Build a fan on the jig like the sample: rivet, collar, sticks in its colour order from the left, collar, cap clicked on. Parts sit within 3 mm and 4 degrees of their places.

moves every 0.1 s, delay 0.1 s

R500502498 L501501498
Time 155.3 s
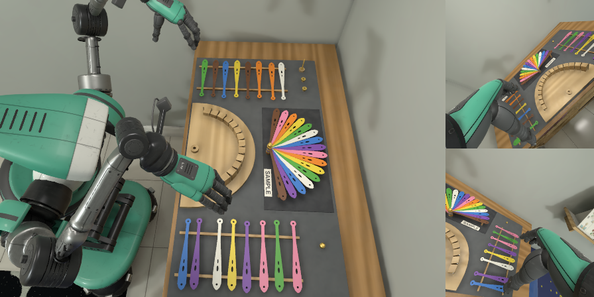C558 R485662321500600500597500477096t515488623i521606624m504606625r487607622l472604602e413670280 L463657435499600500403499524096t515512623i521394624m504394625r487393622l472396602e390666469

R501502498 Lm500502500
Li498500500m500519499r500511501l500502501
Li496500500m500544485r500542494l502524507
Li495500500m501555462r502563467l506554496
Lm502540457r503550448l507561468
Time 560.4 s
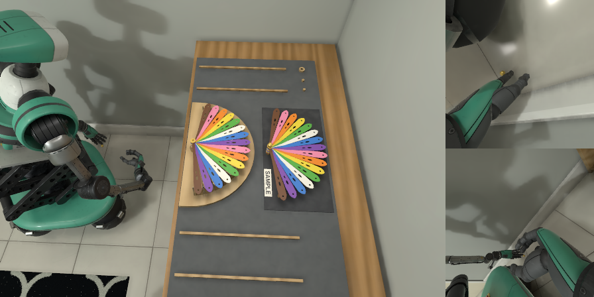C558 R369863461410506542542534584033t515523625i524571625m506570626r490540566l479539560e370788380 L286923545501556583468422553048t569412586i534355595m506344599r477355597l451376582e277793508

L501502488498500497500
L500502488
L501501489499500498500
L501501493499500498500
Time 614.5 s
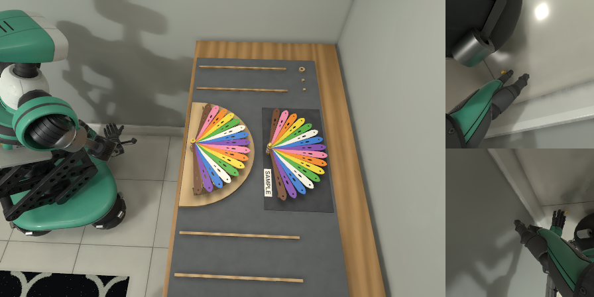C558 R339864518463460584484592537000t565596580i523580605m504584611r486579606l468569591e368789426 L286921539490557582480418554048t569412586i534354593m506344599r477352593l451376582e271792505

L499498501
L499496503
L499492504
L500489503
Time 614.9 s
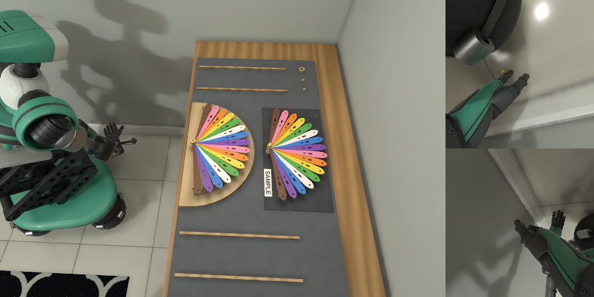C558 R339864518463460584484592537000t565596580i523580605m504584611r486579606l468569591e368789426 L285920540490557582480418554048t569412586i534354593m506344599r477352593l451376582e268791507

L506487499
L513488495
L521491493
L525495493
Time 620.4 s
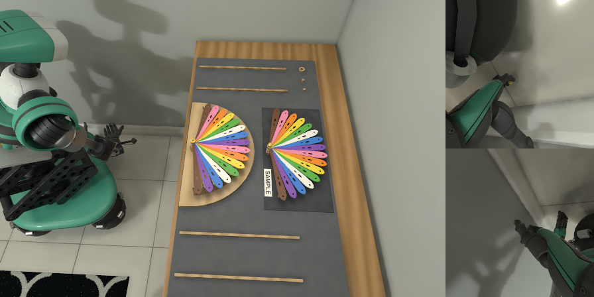C558 R339864518463460584484592537000t565596580i523580605m504584611r486579606l468569591e368789427 L286925536506559581463426556096t516536607i525371607m502370607r488369604l469375583e281794503

L496499500t499500499e494500501
L477496502502500501500i493501500m505500500e471496504
L455491504504500503500m505500501e456493505
L445487504505499503500i493500499e452490503
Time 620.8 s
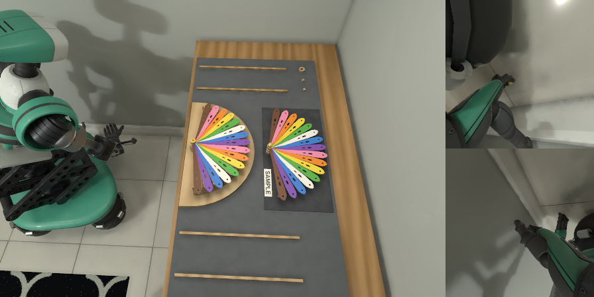C558 R339864518463460584484592537000t565596580i523580605m504584611r486579606l468569591e368789426 L277923537504557582464424554096t515536606i523372608m502370606r487369604l469375583e271793504

L462480499504499500500i493500499m506500501
L479475496503500497500i492499499m506500501
L495466496503500495500m507500501
L505459496502499495500i491499499m507500502
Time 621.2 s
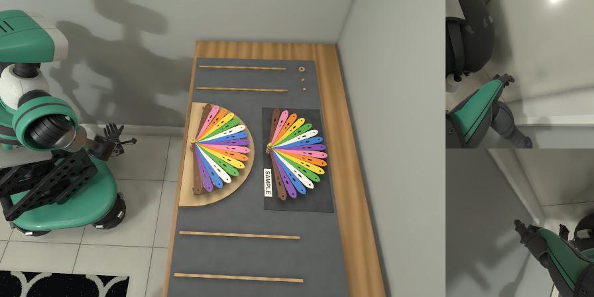C558 R339864518463460584484592537000t565596580i523580605m504584611r486579606l468569591e368789426 L266913536505553585462423551096t515536606i523371607m502369607r487369604l469375583e249784503

L513453499502498496500m508500502
L520452504502498498500m508501502e463471488
L524452506i490500499e471472507
L529451506500499500500m509502501
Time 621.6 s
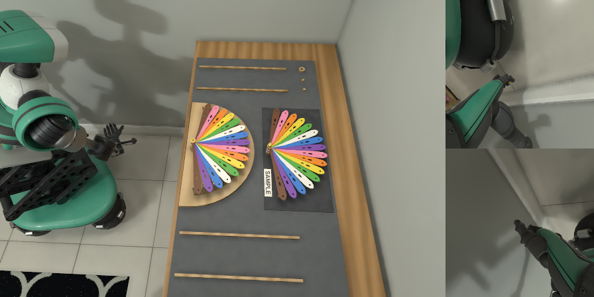C558 R339864518463460584484592537000t565596580i523580605m504584611r486579606l468569591e369789426 L273894537504551586458423548096t515536606i523371608m502369608r487369604l469375583e233772500

L542442502498499500500i489499498
L558431499495500500500m510502501
L585418491491503497500
L613410484487506492500i488499497m511502501
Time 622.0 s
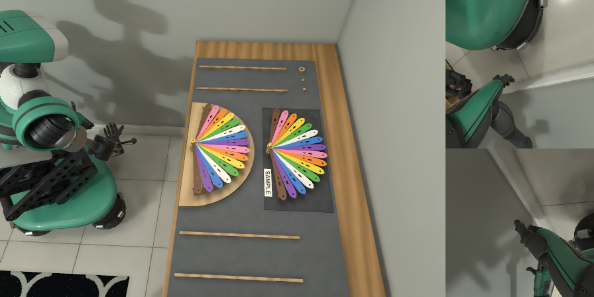C558 R339864518463460584484592537000t565596580i523580605m504584611r486579606l468569591e369789426 L296867537506557582457427554096t515536606i523371608m502369608r487369604l469375583e229760520

L604436478482506495500
L571481474478504504500i487499497
L536514476487497508500m512502501
L516521479503489507500
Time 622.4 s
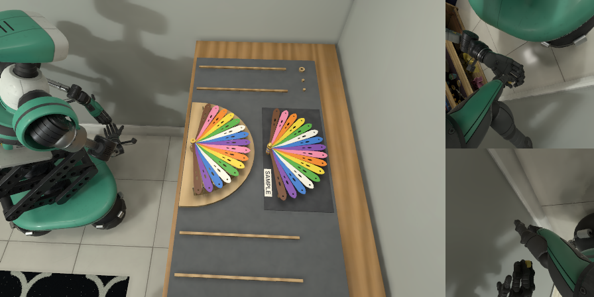C558 R339864518463460584484592537000t565596580i523580605m504584611r486579606l468569591e369789426 L327855527508575566460442571096t515536606i523371607m502369608r487369604l469375583e242769528

L504514485510488504500i486499497
hold
L500501499502498500500i485499497m513502502
hold
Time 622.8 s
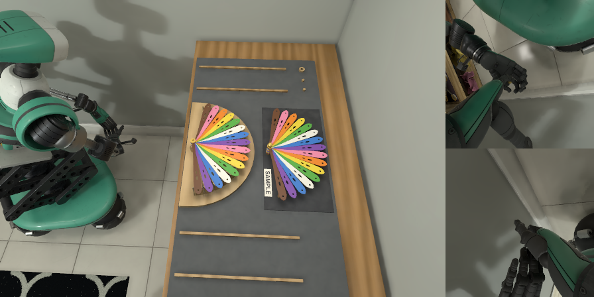C558 R339864518463460584484592537000t565596580i523580605m504584611r486579606l468569591e369789426 L328858523498568573456434561096t515536606i523370607m502369608r487369604l469375583e245777519

Lm514503502
Li484500497
hold
L500503501500500502500
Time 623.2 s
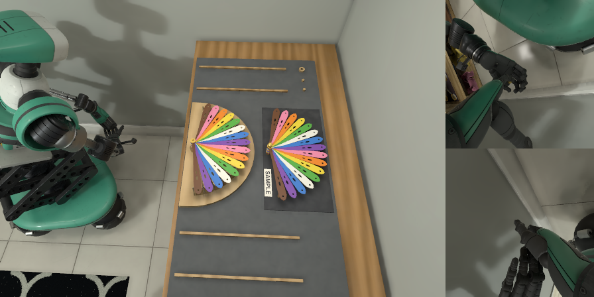C558 R339864518463460584484592537000t565596580i523580605m504584611r486579606l468569591e369789426 L328858523498568573456434561096t515536606i523371607m502369608r487369604l469375583e245777519

L500506502499499505500i483499497m515503501
L500508502498499506500
L501508502497499506500i482499497
L500507501498499505500m516504501
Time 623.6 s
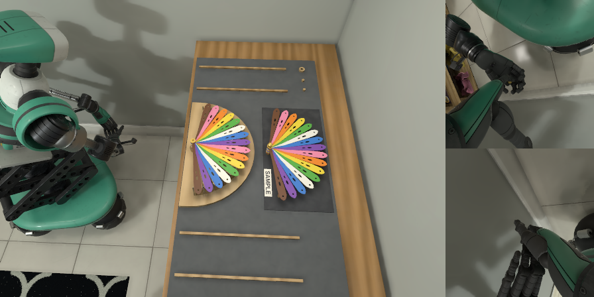C558 R339864518463460584484592537000t565596580i523580605m504584611r486579606l468569591e369789426 L328861524492570571460432562096t515536606i523370607m502369608r487369604l469375583e249780519

L500506502498499504500
L500504501499499504500i481501496
L501503501499499503500
L500502500m517503501
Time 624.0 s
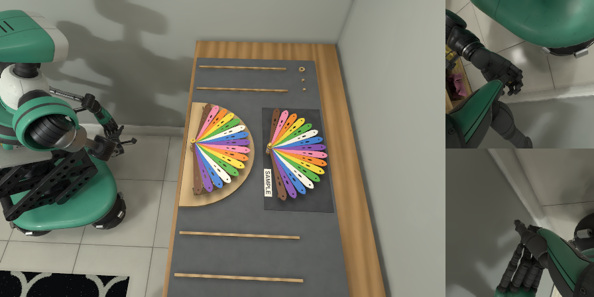C558 R339864518463460584484592537000t565596580i523580605m504584611r486579606l468569591e369789426 L328863525487570570463431562096t515536606i523370607m502370608r487369604l469375583e252781519

Li480501496
hold
Lm518503501
Li479501497
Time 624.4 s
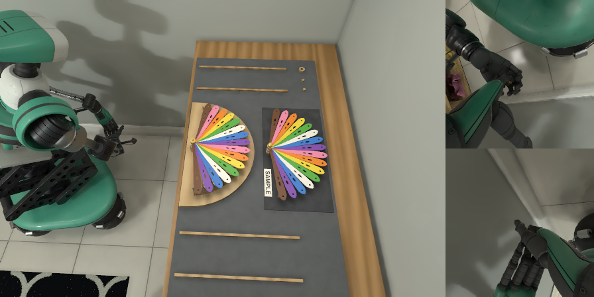C558 R339864518463460584484592537000t565596580i523580605m504584611r486579606l468569591e369789426 L328864525487571570463431563096t515536606i523370606m502370608r487369604l469375583e252781519

hold
Li478501497m519503501
hold
Li477501497m519503501
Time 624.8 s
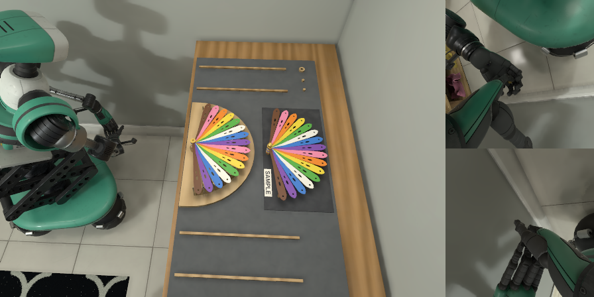C558 R339864518463460584484592537000t565596580i523580605m504584611r486579606l468569591e369789426 L328864525487571570463431563096t515536606i523370607m503370608r487369604l469375583e252781519

hold
Li477502496m520503500
hold
Li477503496
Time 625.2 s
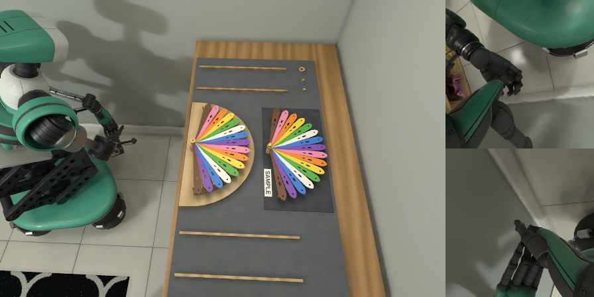C558 R339864518463460584484592537000t565596580i523580605m504584611r486579606l468569591e369789426 L328864525487571570463431563096t515536606i523370607m503370608r487369604l469375583e252781519

hold
hold
Lm521503501
Lm521503500
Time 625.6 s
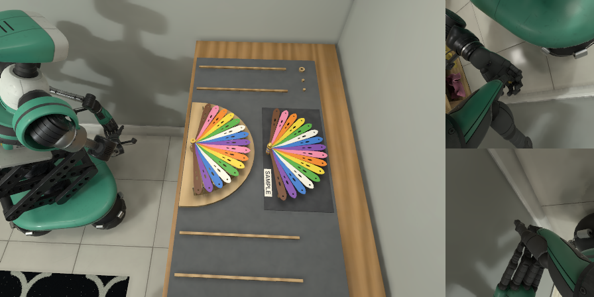C558 R339864518463460584484592537000t565596580i523580605m504584611r486579606l468569591e369789426 L328864525487570570463431563096t515536606i523370607m503370608r487369604l469375583e252781519

hold
hold
Lm522503500
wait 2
Li476502497
hold
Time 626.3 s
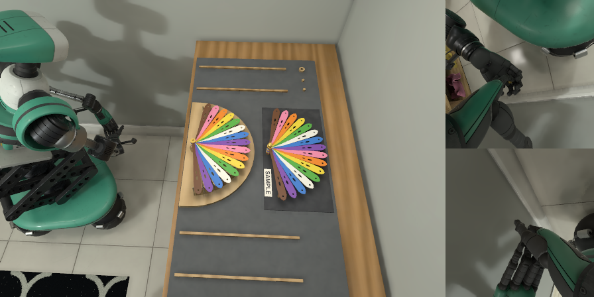C558 R339864518463460584484592537000t565596580i523580605m504584611r486579606l468569591e369789426 L328864525487571570463431563096t515536606i523370607m503370608r487369604l469375583e252781519

hold
hold
Li477503497
hold
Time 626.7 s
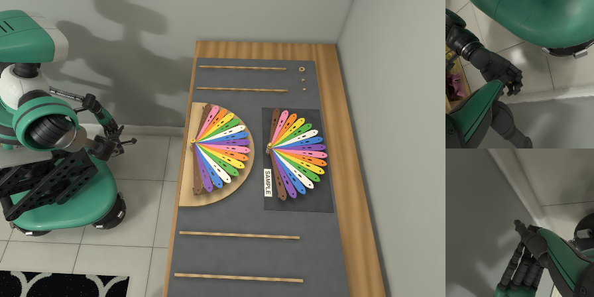C558 R339864518463460584484592537000t565596580i523580605m504584611r486579606l468569591e369789426 L328864525487571570463431563096t515536606i523370607m503369608r487369604l469375583e252781519

hold
Li477503497
hold
hold
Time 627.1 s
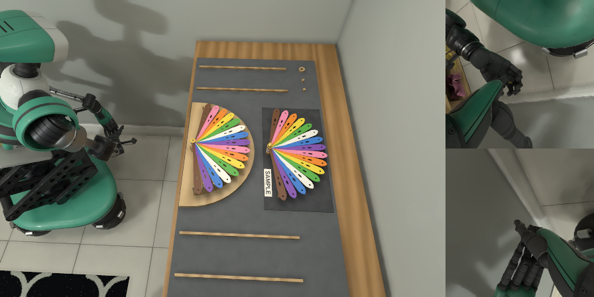C558 R339864518463460584484592537000t565596580i523580605m504584611r486579606l468569591e369789426 L328864525487571570463431563096t515536606i523370607m503370608r487369604l469375583e252781519

Li477503497
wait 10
Li477503497
hold
hold
R501498500 L502496499
R502496499 L504491499500501500500
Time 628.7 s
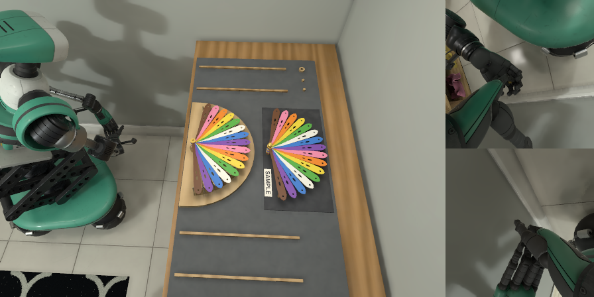C558 R339864518463460584484592537000t565596580i523580605m504584611r486579606l468569591e369789426 L328864525487570570463431563096t515536606i523370607m503370608r487369604l469375583e252781519

R506491498501502500500 L508484498501502499500
R510485497501503500500 L511479497502503498500
R514479496501504500500 L514475496502504497500
R517474496501505501500 L515474497502505496500
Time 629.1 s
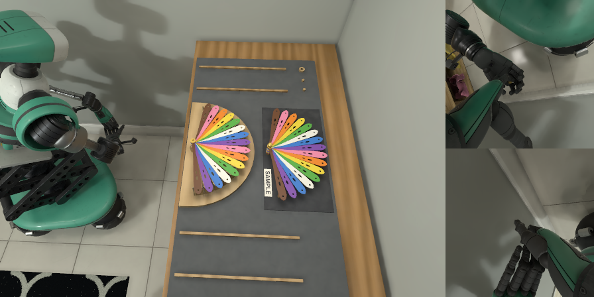C558 R342860518465459585485591538000t565596580i523580605m504584611r486579606l468569591e377788420 L331857524490570571464431563096t515536606i523370607m503370608r487369604l469375583e252781520

R518473495501505501500 L516474497502505496500
R518472495501505500500 L516474496502505496500
R518473495501505500500 L517474496502504496500
R517473495502506500500 L517474497502504496500
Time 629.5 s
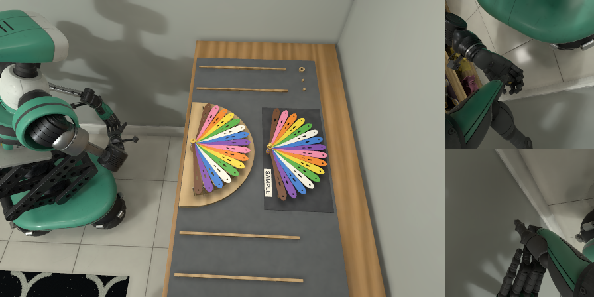C558 R349849516472459586487591539000t565596580i523580605m504584611r486579606l468569591e386785409 L338846522500568573464432564096t515536606i523370607m503370608r487369604l469375583e253781522

R518474496502506500500 L517474497502505496500
R517474496501505500500 L516475497502505496500
R515477496501504501500 L514477497501504497500m522502499
R512481496501504501500 L511481497501504497500
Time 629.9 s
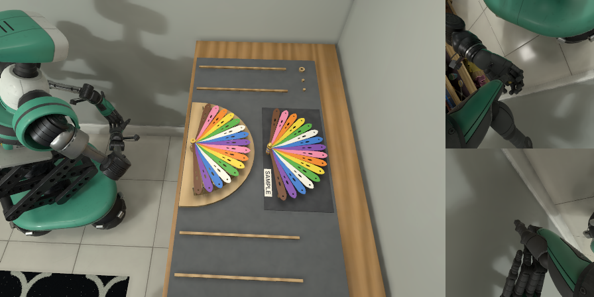C558 R356839514478457588490590541000t565596580i523580605m504584611r486579606l468569591e390783400 L345836521508566575465432564096t515536606i523370607m503370608r487369604l469375583e256782523

R508487498 L508488498
R504493499 L504494500
Li477503498
R501500499
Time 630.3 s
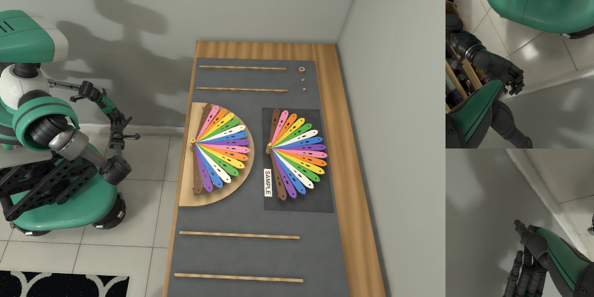C558 R359834513481457588491590542000t565596580i523580605m504584611r486579606l468569591e391782397 L348831521512565575465432565096t515536606i523370607m503369608r487369604l469375583e258782523

Lm522503500
hold
L500499500
R500497500 L500497500
R500493501e495495499 L501493500i477504497e500493500
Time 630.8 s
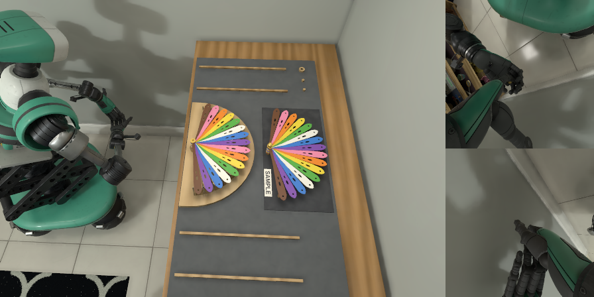C558 R360834513481456588491590542000t565596580i523580605m504584611r486579606l468569591e391782396 L348831521512565575465432565096t515536606i523370607m503370608r487369604l469375583e258782523

R500489501501501499500e495489500 L501490500501500499500e499487500
R500485500e496482504 L501486500e499482500
R500485500e497478505 L499484500e499479500
R500480501e496473505 L500480501e499475500
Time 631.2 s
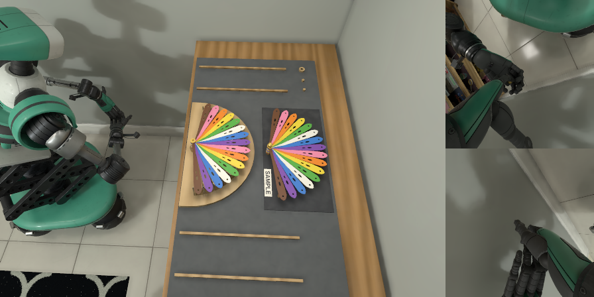C558 R360829513481456588492590543000t565596580i523580605m504584611r486579606l468569591e389776397 L349826521512564575464432564096t515536606i523371607m503370608r487369604l469375583e258776524

R500478500e495470505 L500477500e499472500
R500475499e496468504 L500475499e500471500
R500473500e496468503 L500472500e500471500
R499474500e495469503 L500474500i477503497e499471499
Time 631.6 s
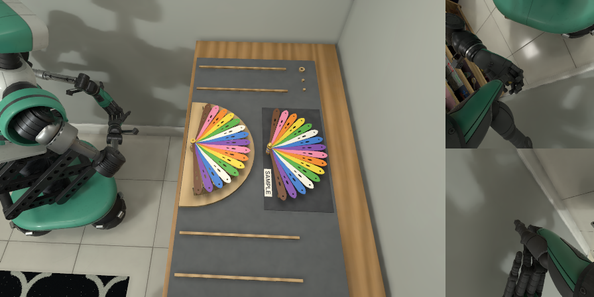C558 R360819513481456588492590544000t565596580i523580605m504584611r486579606l468569591e387763399 L349816521512564576464432564096t515536606i523371607m503370608r487369604l469375583e258765524

R499476500e494469504 L500476500e499471498
R500477500e494469505 L500477500500500499500e499471498
R500478500e494470505 L500477500e499472498
R499480500e493472505 L500479500e499473498
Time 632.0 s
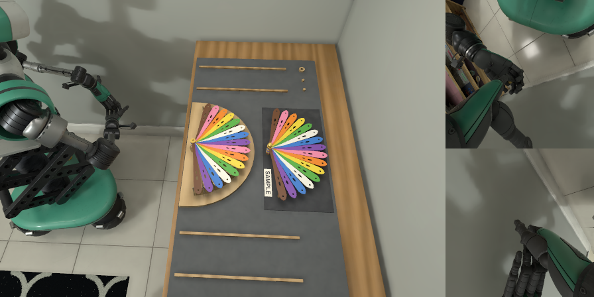C558 R360809514481456588492590544000t565596580i523580605m504584611r486579606l468569591e385751400 L349806521513564576464432564096t515536606i523371607m503370608r487369604l469375583e257753523

R499479500e493472504 L500479499e500474497
R500479500e492472505 L500480499i476502497m522502499e499474497
R500479500e492472504 L499479500i476502498e499473497
R500480499e492472505 L499479500e499473498
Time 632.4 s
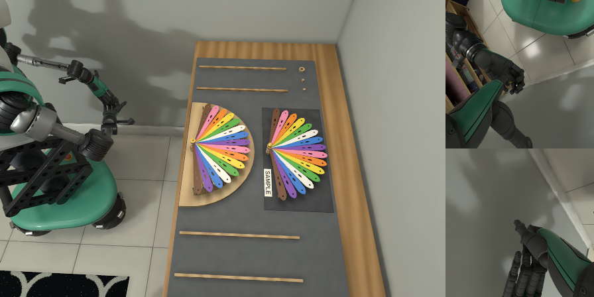C558 R360800514482456588492590544000t565596580i523580605m504584611r486579606l468569591e382739402 L349798521513564576464432564096t515536606i523370607m503369608r487369604l469375583e257742522

R499478500500499500500e493472504 L500477500e500474498
R500478500e493473503 L500478500e500475498
R499479500e492474503 L500479500i477503497e500475498
R499480500e492474504 L499479499e500475497
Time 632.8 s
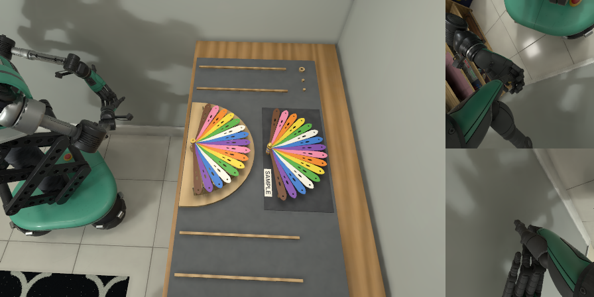C558 R360791514481456587492590544000t565596580i523580605m504584611r486579606l468569591e379728404 L349789521513564576464432564096t515536606i523369608m503369608r487369604l469375583e257732521

R500480500e492474504 L500479499i477504496e500475497
R500478499e493474502 L500478500i477504497m522504500e500475498
R500478499e493474502 L500478500i477504497e500475498
R500479500e493475503 L500478500e500475498
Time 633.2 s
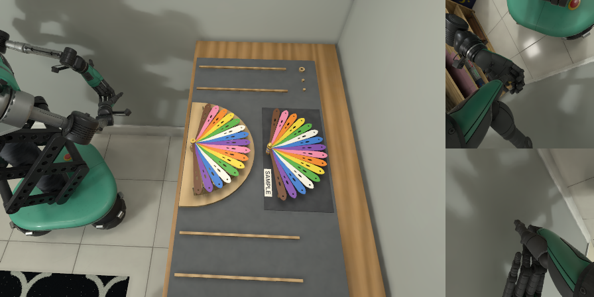C558 R360783513481455587492590544000t565596580i523580605m504584611r486579606l468569591e376718405 L349780521513564576464432564096t515536606i523370607m503369608r487369604l469375583e257721520

R499480500e493476503 L499479499e500476498
R499479500e493476502 L499479500e500477498
R500479500e493476502 L499480500e500477498
R500480500e493476502 L500480500e501477498
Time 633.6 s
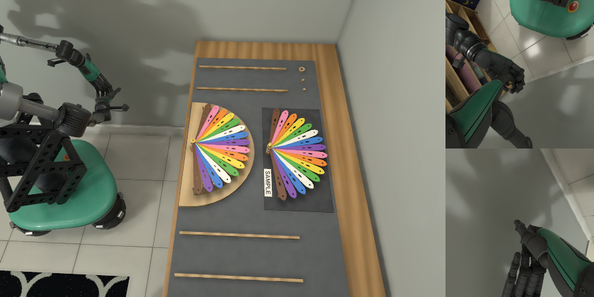C558 R360774513481456588492590544000t565596580i523580605m504584611r486579606l468569591e373708406 L349771521513564576464432564096t515536606i523371607m503370608r487369604l469375583e257712519

R499481500499500500500e493477502 L500480500500500501500e501477498
R499479499e494476501 L500478500m522503500e501477498
R500479500e493476502 L500478500e500476498
R500478500e493476503 L500479500e499476498
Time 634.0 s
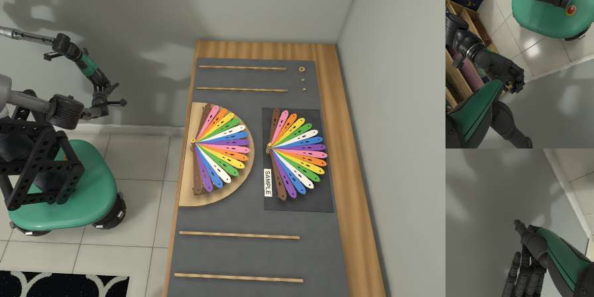C558 R360766513481456588492590543000t565596580i523580605m504584611r486579606l468569591e370698407 L349763521512564576464432564096t515536606i523371607m503370608r487369604l469375583e257702518

R500478500e493476503 L500479499e499476499
R500478499e494476502 L500478499499500500500e499475499
R500479499e493477502 L499478499e499476499
R499478500e494477502 L499478500e499476499
